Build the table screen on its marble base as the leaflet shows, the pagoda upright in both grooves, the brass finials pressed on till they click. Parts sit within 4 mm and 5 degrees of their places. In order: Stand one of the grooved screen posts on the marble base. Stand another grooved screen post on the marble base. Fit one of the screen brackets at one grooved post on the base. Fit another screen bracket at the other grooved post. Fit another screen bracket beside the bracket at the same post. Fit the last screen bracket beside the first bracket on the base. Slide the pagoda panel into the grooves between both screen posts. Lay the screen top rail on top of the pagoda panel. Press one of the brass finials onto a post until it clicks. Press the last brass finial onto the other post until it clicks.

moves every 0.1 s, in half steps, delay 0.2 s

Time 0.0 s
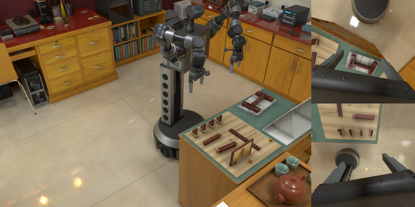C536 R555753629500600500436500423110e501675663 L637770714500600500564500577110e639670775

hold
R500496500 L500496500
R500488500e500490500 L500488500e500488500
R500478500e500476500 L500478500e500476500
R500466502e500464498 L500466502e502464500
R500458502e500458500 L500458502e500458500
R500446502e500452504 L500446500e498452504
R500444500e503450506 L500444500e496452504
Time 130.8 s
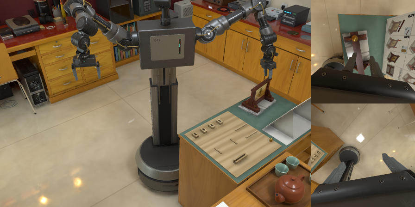C536 R402702583500600500401500490110e386623644 L693776693517598497533491406038e657653718

hold
hold
B500500498
B500500489
B500500474
R498500502 L500500498 B500500458
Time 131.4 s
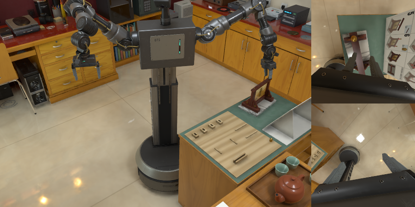C536 R402702583500600500400500490110e386623645 L693776693518598497532492406038e658653717

L498498496 B500500446
R494502501 B500500437
L498498498 B500500430
R498500502 L500500498 B500500425
B500500427
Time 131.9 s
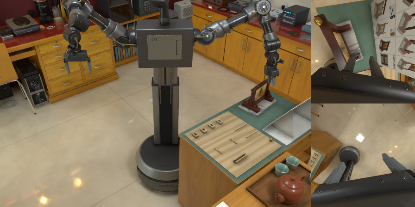C536 R382702604500600500400500508110e377623671 L689776659517598494515491401038e658653686

B500500430
B500500436
B500500447
L500500502 B500500459
R502500498 B500500473
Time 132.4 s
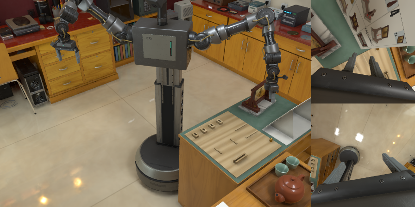C536 R362702639500600500406500533110e374623704 L673776615515598490490492401038e651654651

L502500504
R502498496 L504502504
R502498498
hold
hold
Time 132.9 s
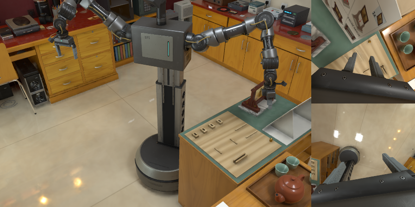C536 R359702648500600500408500539110e375623710 L667776605514598489483492402038e648654644

L498498500
hold
hold
hold
L502502496504512498500
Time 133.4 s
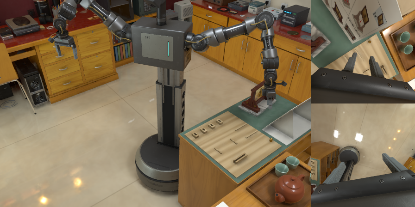C536 R359702648500600500408500539110e375623710 L667776606514598489483491402038e648653644

L501502492508526495500
L503504486513550493500
L502504480519568490500
L504506476525582490500
L506506473527588491500
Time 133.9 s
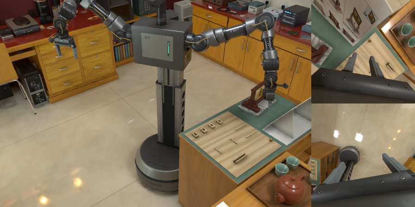C536 R359702648500600500408500539110e375623710 L668777603516598493454501411038e647654639

L505506471529590493500
L505504471529590493500
L506508473530592495500
L504518474530590499500
L506542473532590501500
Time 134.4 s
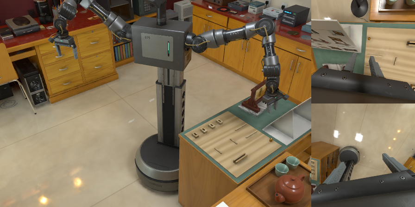C536 R359702648500600500408500539110e375623710 L669778596521598504406521473038e645657626

L505568471534590501500
L505594471534590503500
L505612471535588505500
L508620475531580507500
L506618481529570507500
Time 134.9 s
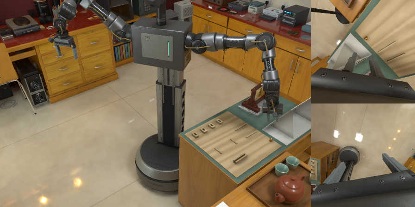C536 R359702648500600500408500539110e375623710 L670797589526596514417514553038e646680615

L505604489520550504500
L501586494512530503500
L502556496504514500500
L500532498
L502512498
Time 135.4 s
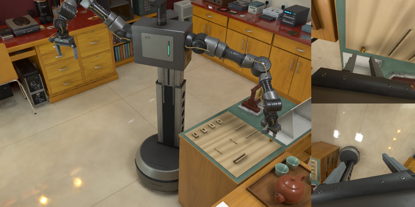C536 R359702648500600500408500539110e375623710 L672821586527594520443499582038e644714617

hold
L500500500500500500500
hold
hold
hold
hold
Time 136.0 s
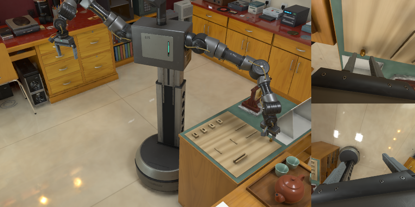C536 R359702648500600500408500539110e375623710 L672822586528594519443500582038e643716617

hold
L504510502
L511522505
L513538511
L515542513
L511536509
L508522503
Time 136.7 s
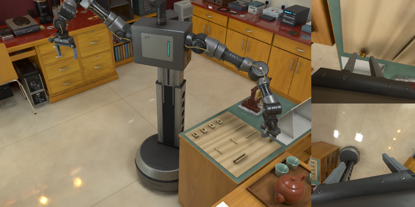C536 R359702648500600500408500539110e375623710 L674828588528594520443500582038e641722617

hold
hold
hold
L500500502500500500462
hold
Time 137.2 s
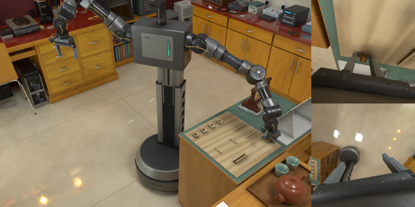C536 R359702648500600500408500539110e375623710 L675832588528594519443500582038e640724617

L500500500
hold
hold
hold
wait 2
L500488500
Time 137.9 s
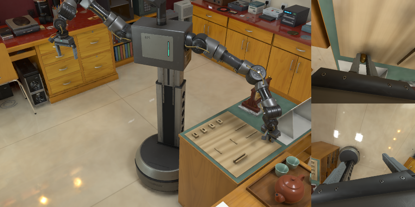C536 R359702648500600500408500539110e375623710 L675832588528594519443500582018e640725617

L498474502
L497446506500496500500
L491422515498492500500
L481398530494482503500
L468390547494474505500
Re500500500 L458390564495466507500e493314469
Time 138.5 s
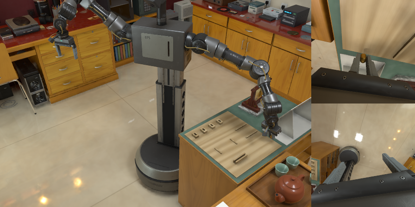C536 R359702648500600500408500539110e375623709 L674820590528594519440501580018e647706618

L453396581495458507500e480334478
L455414599495446507500
L459432614495438509500
L464454624497434508500
L470462631497430506500
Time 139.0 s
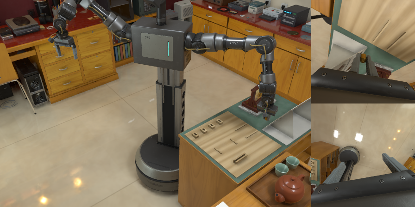C536 R359702648500600500408500539110e375623710 L664795609517596522416503554018e643667615

L479468635501428506500
L489466638503426506500
L499468637505426506500
L510468632508430503500
L520470627510434503500
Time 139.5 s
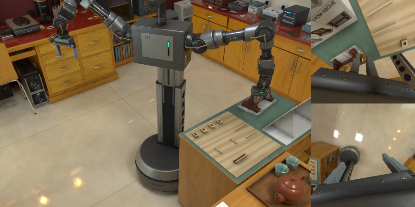C536 R359702648500600500408500539110e375623710 L658786643497597525400498495018e644657623

L527472618510440503500
L527482592510454501500
L522494562508470501500
L511506533506484499500
L505510512
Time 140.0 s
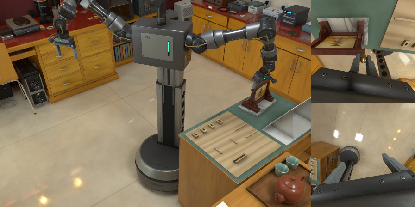C536 R359702648500600500408500539110e374623710 L663780671482594527415499447018e647660630

L500508502
hold
hold
hold
hold
hold
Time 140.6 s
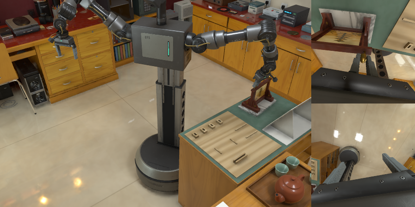C536 R359702648500600500408500539110e375623710 L664781673481594528418500443018e648662631

L498502500
L496506498500498500500
L494508499
L498510500
L498512500
L500512500
